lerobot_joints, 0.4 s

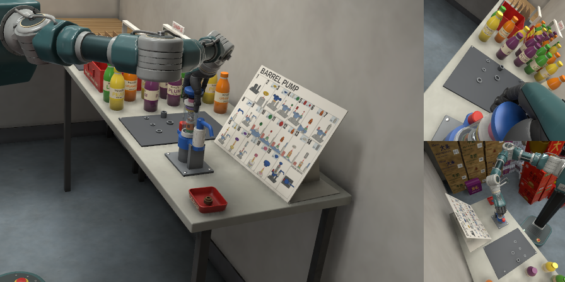R joints 113 75 -119 102 122 -57 -51, 482 -278 195, -1 -1 -100, 40 92 -1, 60, tips 15 9 124, 22 85 126, 3 84 126, -12 85 122, -28 86 109. Torso joints 679. Base. Camera -603 -1378 763, 67 62 -40, 71 -70 11
{"j1.pos": 113.5, "j2.pos": 75.4, "j3.pos": -118.9, "j4.pos": 102.1, "j5.pos": 122.0, "j6.pos": -57.5, "j7.pos": -51.1, "grip.pos": 63, "thumb_x.pos": 15.2, "thumb_y.pos": 9.3, "thumb_z.pos": 124.5, "index_x.pos": 21.5, "index_y.pos": 84.6, "index_z.pos": 125.5, "middle_x.pos": 3.5, "middle_y.pos": 84.1, "middle_z.pos": 125.6, "ring_x.pos": -12.2, "ring_y.pos": 84.6, "ring_z.pos": 122.0, "little_x.pos": -27.8, "little_y.pos": 86.4, "little_z.pos": 109.5, "t1.pos": 679.2, "forward.pos": 0.0, "left.pos": 0.0, "turn_left.pos": 0.0}

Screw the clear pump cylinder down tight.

{"j1.pos": 106.0, "j2.pos": 60.3, "j3.pos": -114.3, "j4.pos": 83.2, "j5.pos": 135.6, "j6.pos": -86.9, "j7.pos": -100.2, "grip.pos": 63, "thumb_x.pos": 15.3, "thumb_y.pos": 8.7, "thumb_z.pos": 124.5, "index_x.pos": 21.5, "index_y.pos": 84.8, "index_z.pos": 125.5, "middle_x.pos": 3.5, "middle_y.pos": 84.3, "middle_z.pos": 125.6, "ring_x.pos": -12.2, "ring_y.pos": 84.1, "ring_z.pos": 122.0, "little_x.pos": -27.7, "little_y.pos": 86.5, "little_z.pos": 109.4, "t1.pos": 677.7, "forward.pos": -0.2, "left.pos": 0.0, "turn_left.pos": 0.0}
